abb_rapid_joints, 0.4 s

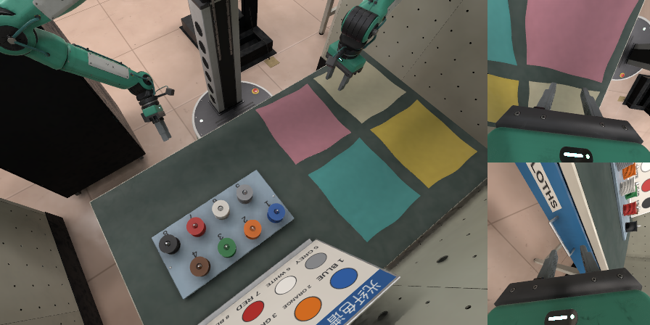R joints 8 80 -96 117 -58 -62 59, 252 -456 779, 78 -8 -63, 59 -25 77, 46. L joints 66 36 -85 111 68 -89 -15, 496 114 943, 0 0 -100, -100 -1 0, 50. Torso joints 746. Base. Camera 839 -474 1610, -36 22 -91, 56 83 -2
T_ROB_R: MoveAbsJ [8.3,80.4,-96.2,116.8,-58.3,-62.1,58.9], vmax, fine, tool0;
T_ROB_R: g_MoveTo 46.0;
T_ROB_L: MoveAbsJ [65.6,35.7,-84.6,111.1,68.0,-88.5,-14.8], vmax, fine, tool0;
T_ROB_L: g_MoveTo 50.0;
Set_torso [745.9];
Set_base [0.0,0.0,0.0];

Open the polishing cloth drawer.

T_ROB_R: MoveAbsJ [7.0,71.0,-100.0,101.6,-73.6,-73.0,61.9], vmax, fine, tool0;
T_ROB_L: MoveAbsJ [65.5,35.6,-84.7,111.0,67.9,-88.4,-14.8], vmax, fine, tool0;
Set_torso [747.2];
Set_base [0.0,0.1,0.0];
